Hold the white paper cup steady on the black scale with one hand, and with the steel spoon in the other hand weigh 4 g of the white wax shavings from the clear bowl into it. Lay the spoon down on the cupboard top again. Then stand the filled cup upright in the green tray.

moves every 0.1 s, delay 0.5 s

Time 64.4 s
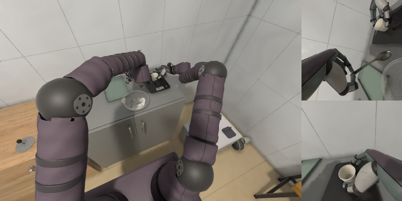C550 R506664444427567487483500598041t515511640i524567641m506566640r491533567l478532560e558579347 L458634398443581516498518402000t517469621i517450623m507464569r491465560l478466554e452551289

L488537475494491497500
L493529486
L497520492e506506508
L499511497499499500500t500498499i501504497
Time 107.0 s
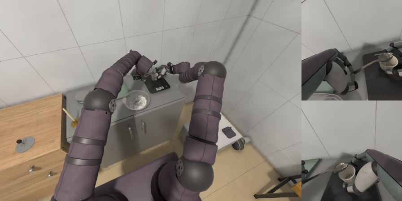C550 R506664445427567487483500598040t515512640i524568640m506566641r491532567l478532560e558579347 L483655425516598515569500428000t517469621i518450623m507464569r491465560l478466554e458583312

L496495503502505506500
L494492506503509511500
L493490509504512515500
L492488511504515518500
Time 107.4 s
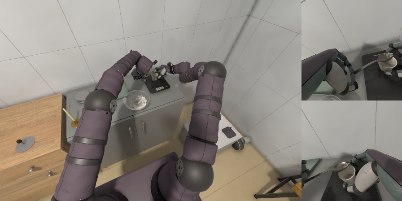C550 R506664445427567487483500598040t515512640i524568640m506566641r491532567l478532560e558579347 L483655425516597515569500428000t517469621i518450623m507464569r491465560l478466554e458583312

L493487512504516519500
L494486513505517519500
L495486513505517520500
L496486513505517520500
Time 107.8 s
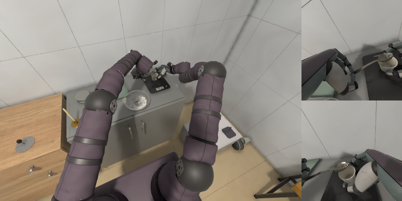C550 R506664445427567487483500598040t515512640i524568640m506566641r491532567l478532560e558579347 L482654426510598516565506424000t517469621i518450623m507464569r491465560l478466554e459583312

L498485513505517520500
L500484513505517519500
L501484512505516519500
L502484512505516520500
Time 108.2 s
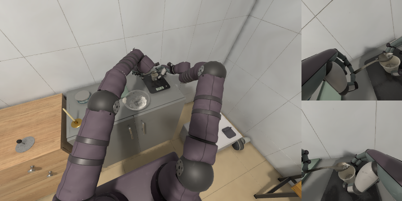C550 R506664445427567487483500598040t515512640i524568640m506566641r491532567l478532560e558579347 L479650431494598520548520415000t517469621i518450623m507464569r491465560l478466554e461584312

L504484512505516520500
L506484511505517520500
L507485511505517519500
L508486510504517519500
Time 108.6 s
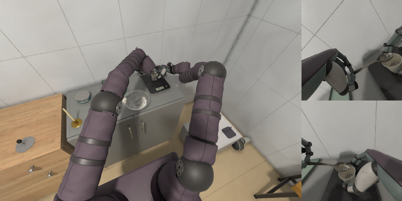C550 R506664445427567487483500598040t515512640i524568640m506566641r491532567l478532560e558579347 L477646436477594527526533409000t517469621i518450623m507464569r491465560l478466554e463585312

L509486510504517520500
L511486509505517520500
L512486508505517519500
L513487507505516519500t501498500i500504498
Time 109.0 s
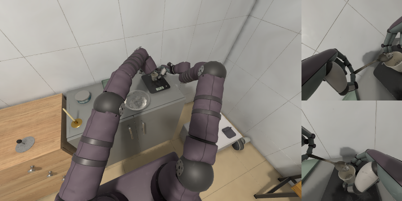C550 R506664445427567487483500598040t515512640i524568640m506566641r491532567l478532560e558579347 L478641440464586536502540408000t517469621i518450623m507464569r491465560l478466554e466585311

L513489506504515517500
L510492504503511513500
L506494501502507509500
L501494497501503504500
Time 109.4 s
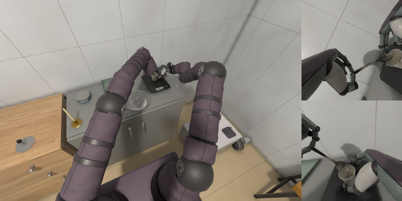C550 R506664445427567487483500598040t515512640i524568640m506566641r491532567l478532560e558579347 L480636444454575547477541412000t517469621i518450623m507464569r491465560l478466554e467585311

L496493491500499501500e505490494
L488490478498492498500
L481489465495486496500
L474492452493481495500
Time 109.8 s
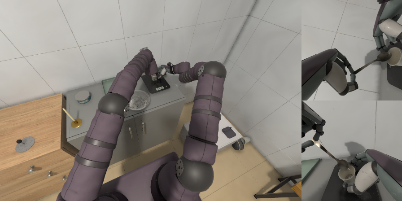C550 R506664445427567487483500598040t515512640i524568640m506566641r491532567l478532560e558579347 L484633447449565557457539418000t517469622i517451623m507464569r491465560l478466554e469586311

L469498443492478494500
L466503438491477494500
L465505435491476494500e500465474
L465506434490475494500e498468475
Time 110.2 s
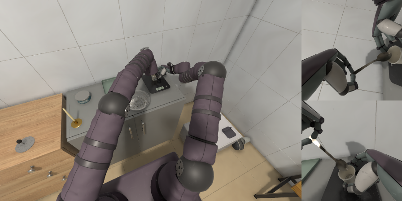C550 R506664445427567487483500598040t515512640i524568640m506566641r491532567l478532560e558579347 L482631444447564556458538417000t517469622i517451623m507464569r491465560l478466554e471580307

L466506434490475494500
L467506434490475494500
L467506434490475494500
L468505434490475494500
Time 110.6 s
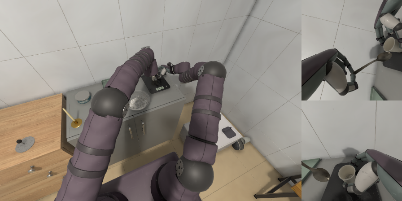C550 R506664445427567487483500598040t515512640i524568640m506566641r491532567l478532560e558579347 L473631427442572538480533408000t517469622i517451623m507464569r491465560l478466554e471566299

L470506434490475494500
L472511437490475494500e489486487
L474519441490475494500e492492493
L477529448490475493500e494499501
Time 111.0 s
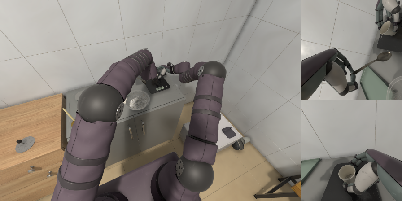C550 R506664445427567487483500598040t515512640i524568640m506566641r491532567l478532560e558579348 L463633406440578516506524403000t517469622i517451623m507464569r491465560l478466554e469557291

L481537455491476494500
L485539465492481495500
L490537475494486497500
L494528485
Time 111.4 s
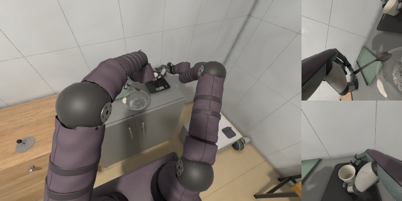C550 R506664445427567487483500598040t515512640i524568640m506566641r491532567l478532560e558579348 L454636386444583493532514406000t517469622i517451623m507464569r491465560l478466554e466551286

L497520492
L498511497
L499505498500499499500
L500502499
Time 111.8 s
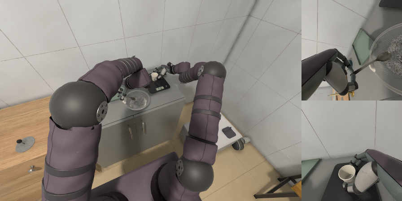C550 R506664445427567487483500598040t515512640i524568640m506566641r491532567l478532560e558579348 L449647372453584474553503415000t517469622i517451623m507464569r491465560l478466554e464553289

hold
hold
hold
hold
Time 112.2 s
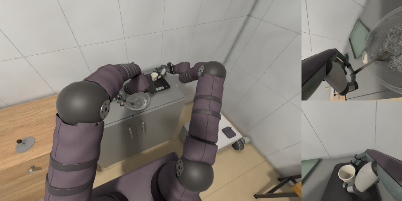C550 R506664445427567487483500598040t515512640i524568640m506566641r491532567l478532560e558579348 L448654369455584470557501418000t517469622i517451623m507464569r491465560l478466554e465555291

hold
hold
hold
hold
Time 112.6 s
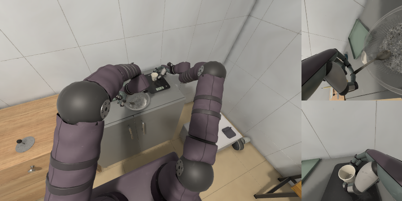C550 R506664445427567487483500598040t515512640i524568640m506566641r491532567l478532560e558579348 L449654369456585469558501418000t517469622i517451623m507464569r491465560l478466554e464555291

L501501500501500498500
L504504501503500496500
L508507503505500493500
L511510505506500491500
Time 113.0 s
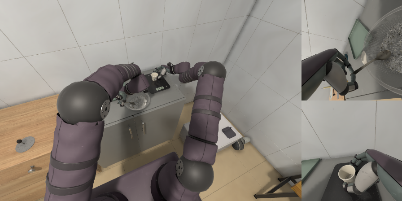C550 R506664445427567487483500598040t515512640i524568640m506566641r491532567l478532560e558579348 L449654369456585469558501418000t517469622i517451623m507464569r491465560l478466554e464555291

L513511507507500490500
L513511508507500490500e498501502
L513509509506500491500e500502502
L513507508505501493500
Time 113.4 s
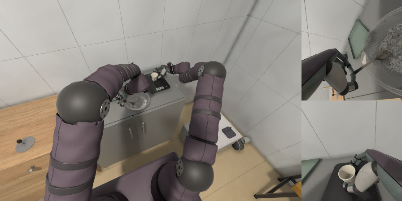C550 R506664445427567487483500598040t515512640i524568640m506566641r491532567l478532560e558579348 L449655369458586471558500418000t517469622i517451623m507464569r491465560l478466554e464555291

L511504507505500493500
L508502506505500493500
L504501504507500489500
L501500503510500486500
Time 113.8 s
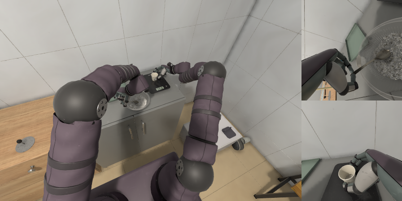C550 R506664445427567487483500598040t515512640i524568640m506566641r491532567l478532560e558579348 L454659372467592477558500418000t517469622i517451623m507464569r491465560l478466554e463555291

L499497501512500482500
L498494499514500481500
L496493498514500480500
L496493497514500480500
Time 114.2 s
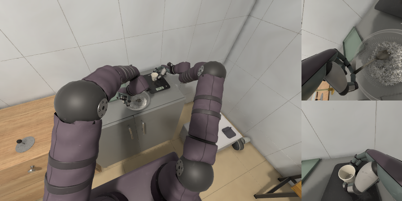C550 R506664445427567487483500598040t515512640i524568640m506566641r491532567l478532560e558579348 L457661375474595482558500418000t517469622i517451623m507464569r491465560l478466554e462554291

L498494502512500482500
L504493510510499484500
L512489523508498489500e496504505
L518485535505496493500e504511514
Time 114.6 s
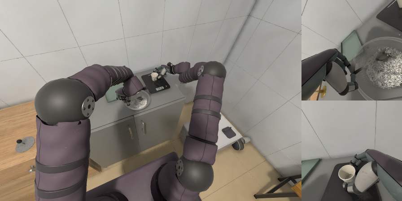C550 R506664445427567487483500598040t515512640i524568640m506566641r491532567l478532560e558579348 L458660377491599494558500418000t517469622i517451623m507464569r491465560l478466554e454549287

L523485544503496496500
L526487548502495497500
L527491550502496498500
L527493551502495498500
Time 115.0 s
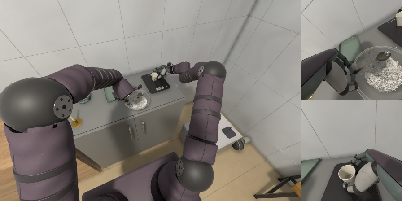C550 R506664445427567487483500598040t515512640i524568640m506566641r491532567l478532560e558579348 L459659379510599507558500419000t517469622i517451623m507464569r491465560l478466554e448547284

L528496551502496498500
L527498551502495498500
L528501551502496498500t500498498i500502498e513550537
L527503550502496498500e511557538
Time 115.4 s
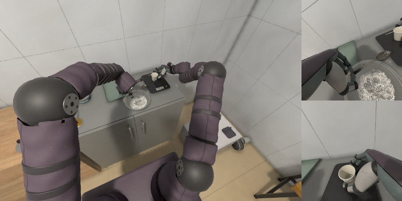C550 R506664445427567487483500598040t515512640i524568640m506566641r491532567l478532560e558579348 L466654393514598511562500421000t517469622i517451623m507464569r491465560l478466554e451553291

L524504544502496498500e509556534
L518504535e508551527
L511502522502498499500e506535518
Le503521510
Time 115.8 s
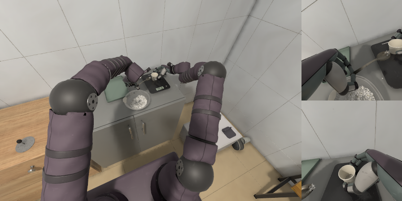C550 R506664445427567487483500598040t515512640i524568640m506566641r491532567l478532560e558579347 L475653409515598513565500424000t517469622i517451623m507464569r491465560l478466554e455565302

hold
hold
L500499499
hold
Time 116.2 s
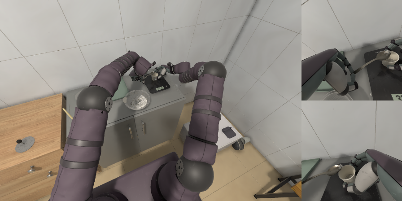C550 R506664445427567487483500598040t515512640i524568640m506566641r491532567l478532560e558579347 L482655423516598514568499427000t517469621i517450623m507464569r491465560l478466554e458581311

hold
hold
L498497500501502503500
L497496502502504506500
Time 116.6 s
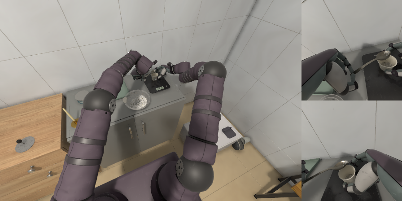C550 R506663445427567487483500598040t515512640i524568640m506566641r491532567l478532560e558579347 L483655425516598515569500427000t517469621i517450623m507464569r491465560l478466554e458582312

L495493506503508510500
L493491509503512514500
L492488512504515517500
L493487513504516519500
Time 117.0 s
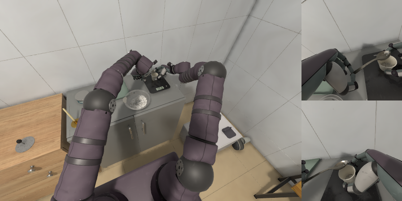C550 R506663445427567487483500598040t515512640i524568640m506566641r491532567l478532560e558579347 L483655425516597515569500427000t517469621i517450623m507464569r491465560l478466554e458582312

L494486513505516519500
L495486513505516520500
L496486512505516520500
L498485513505517520500
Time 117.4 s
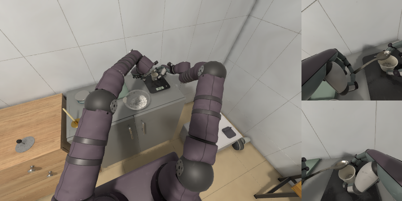C550 R506663445427567487483500598040t515512640i524568640m506566641r491532567l478532560e558579347 L481653427507598517561509422000t517469621i517450623m507464569r491465560l478466554e459583312

L500485513505517519500
L501484513505517519500
L502485512505516519500
L503485511505516519500
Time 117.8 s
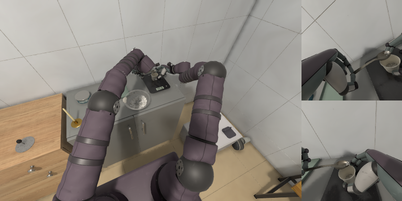C550 R506663445427567487483500598040t515512640i524568640m506566641r491532567l478532560e558579347 L478649432490597521544523413000t517469621i517450623m507464569r491465560l478466554e462584312

L505485511505516519500
L507485511504517519500
L509485511504517519500
L509486510505516520500
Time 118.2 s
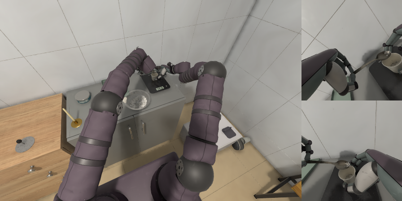C550 R506663445427567487483500598040t515512640i524568640m506566641r491532567l478532560e558579347 L477645436474592529521534409000t517469621i517450623m507464569r491465560l478466554e464585312

L510487509505516520500
L511487508505516519500
L513487507504516519500
L513488507504516517500
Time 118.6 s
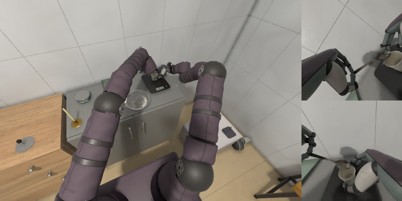C550 R506663445427567487483500598040t515512640i524568640m506566641r491532567l478532560e558579347 L478640441462584538498540408000t517469621i517450623m507464569r491465560l478466554e466585312

L511491505504513514500
L507493503503509510500
L503494499
L498494494500500502500
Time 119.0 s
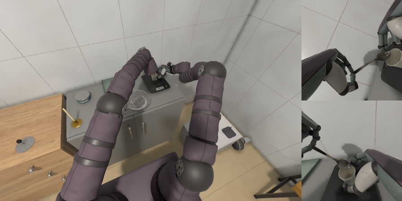C550 R506663445427567487483500598040t515512640i524568640m506566641r491532567l478532560e558579347 L481636445453573549473541413000t517469621i517450623m507464569r491465560l478466554e468586311

L491490482498495500500e504480490
L484488469495491499500e504467483
L478489455493487498500
L471494445491484498500
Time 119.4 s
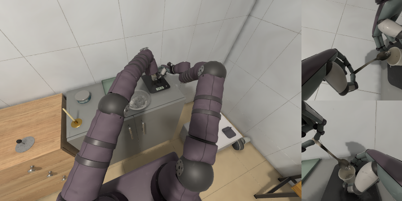C550 R506663445427567487483500598040t515512640i524568640m506566641r491532567l478532560e558579347 L484633447449564558456538419000t517469621i517450623m507464569r491465560l478466554e469586311

L468499439491482497500t499499500i501504498
Rt500501500m500499500 L466502436490481498500
L467503435490481498500
Rt500499500i500501500m500501500 L467504434490481498500e494467473
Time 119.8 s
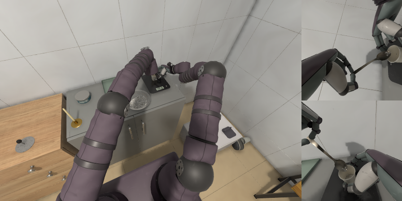C550 R506663445427567487483500598040t515512640i524568640m506566641r491532567l478532560e558579347 L482630442446565554459536416000t517469621i517450623m507464569r491465560l478466554e470577306

Rt500497500i500504500m500504500 L467504434490480498500e493470474
Rt500495500i500505500m500505500 L467504434489480498500e492473475
Rt500496500i500505500m500505500 L467504434489480497500
Rt500500499m500505500r500500501l500500501 L468505435489481497500
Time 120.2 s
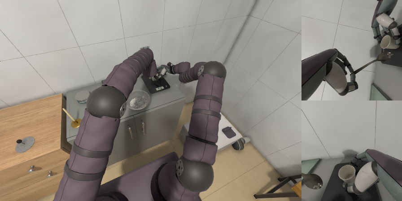C550 R506664445427567487483500598040t515512640i524568640m506566641r491532567l478532560e558579347 L472630424440571538476529407000t516469621i518451623m507464569r491465560l478466554e470563297

Rt500502500r500500502l500500502 L469510437490481497500
R499498498t500502500 L471517441490481498500
Rr500500502 L475528447490481498500
Rl500500501 L479536454490482498500e501503504
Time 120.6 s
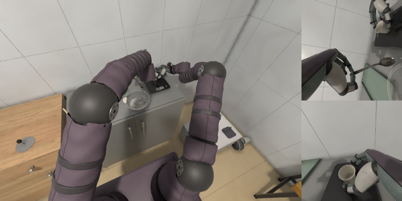C550 R506664445427567487483500598048t515508640i524572640m506570641r491532567l478532560e558579348 L462632403437575518496520402000t516469621i518451622m507464569r491465560l478466554e468554288

R500498499 L484539464492485498500
L489536475494489499500
L494528486
L497520492
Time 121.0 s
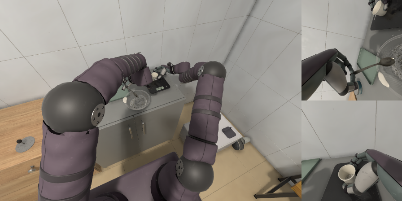C550 R506664445427567487483500598050t515509640i524574640m506574641r491532569l478532562e558579348 L453636383438578498515510402000t516469621i518451622m507464569r491465560l478466554e464548283

Lt501496499i500504498
L499505498
hold
hold
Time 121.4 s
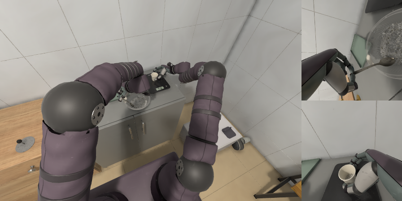C550 R506663445427567487483500598050t515509640i524574640m506574641r491532570l478532563e558579347 L449648372441578482530502405000t516469621i518451622m507464569r491465560l478466554e465551286

hold
hold
hold
hold
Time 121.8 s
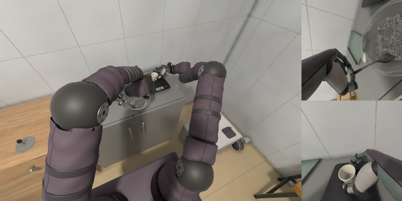C550 R506663445427567487483500598050t515509640i524574640m506574641r491532570l478532563e558579347 L448651371441578481532501405000t516468621i517451623m507464569r491465560l478466554e466552287

hold
hold
hold
hold
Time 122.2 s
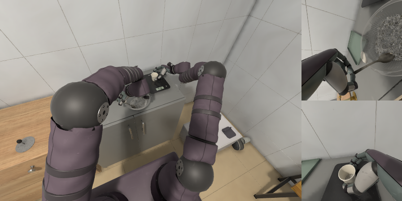C550 R506663445427567487483500598050t515509640i524574640m506574641r491532570l478532563e558579347 L448652371441578481532501405000t516468621i517451623m507464569r491465560l478466554e466552287

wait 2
R499498499t500505500i500496501m500495500 L501502500501500497500
L503505502502500493500
R499498500i500495500m500495500 L505509504503500489500
R499498500t500497500i499499500m500494500 L507512506504500485500
Rt500498499i499498499m500499499 L509514507505500483500
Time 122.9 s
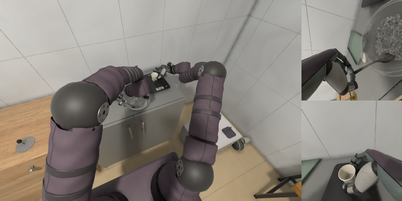C550 R506663445427567487483500598050t515509640i524574640m506574641r491532570l478532563e558579347 L448652371441578481532501405000t516468621i517451623m507464569r491465560l478466554e466552287

R499498499501501500500t500501499i500498499r500500499l500500499 L511516508505500482500
Rt500503500i500497500m500501500r500500498l500500498 L514514507505500485500
Ri500498500m500499500 L514510506504500488500
R500499499500500500500r500501498 L514507504503500491500
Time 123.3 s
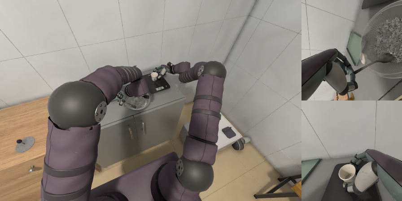C550 R506663445427567487483500598043t515512640i524570641m506570641r491532570l478532563e557579348 L450654372447583482532500405000t516468621i517451623m507464569r491465560l478466554e463551287

L512504502503500491500e497500500
Rl500501499 L509502500504500488500e491496496
L506500498506500483500
L503497497507500479500
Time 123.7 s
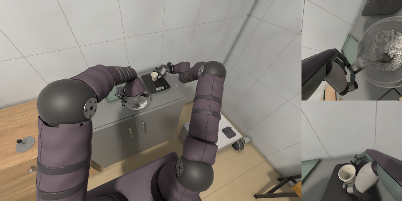C550 R506663445427567488483500599043t515511639i524569641m506569641r491532569l478532561e558579347 L454659375462591487532500405000t516468621i517451623m507464569r491465560l478466554e458551288

L500495496508500477500
L497494496508500476500
Ri500498500m500499500 L496494497508500476500
R500500499t501502500 L497494503507498478500
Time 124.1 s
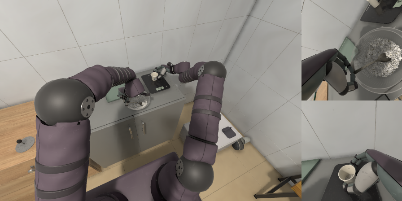C550 R506663445427567488483500599043t515511640i524569641m506568640r491533567l478532560e558579347 L458661376472595490532500405000t516468621i517451623m507464569r491465560l478466554e456550288

L501493511506496481500
L509489524505493486500
R500500499 L516485536504490491500e506511516
L521485545503488495500e520516523
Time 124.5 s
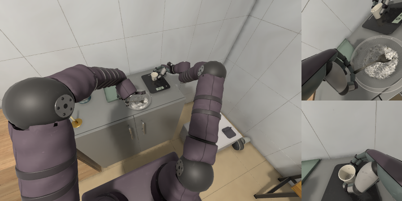C550 R506663445427567488483500599042t515511640i524568641m506568640r491533567l478533560e558579347 L460660376495600498531500405000t516468621i517452623m507464569r491465560l478466554e445547284

L524487549502486497500
L525491551501486498500
R499499498 L526493552501486498500
Rt499503500m500499500 L526495552502486498500
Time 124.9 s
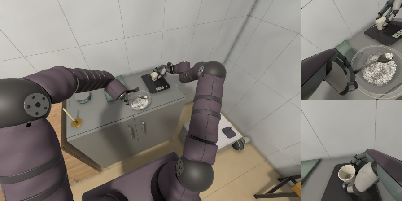C550 R506663445427567488483500599042t516511640i524568641m506567640r491533567l478533560e558579348 L462658381514599505536500407000t516468621i517452623m507464569r491465560l478466554e439548285

Ri500498500 L527497552502486498500e525543536
L528500552502486498500e522552538
Ri499497499 L527503551502487499500e522559539
L523505545502488499500e520560535
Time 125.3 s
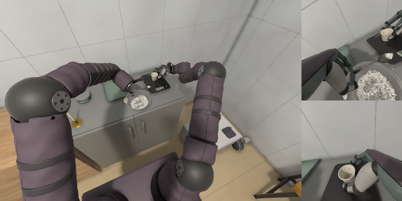C550 R506664445427567488483500599042t516511640i524568641m506567640r491533567l478533560e558579348 L469654396516598509549500413000t516468621i517452623m507464569r491465560l478466554e447555294

L519504536502490499500e517556529
L512502523
hold
hold
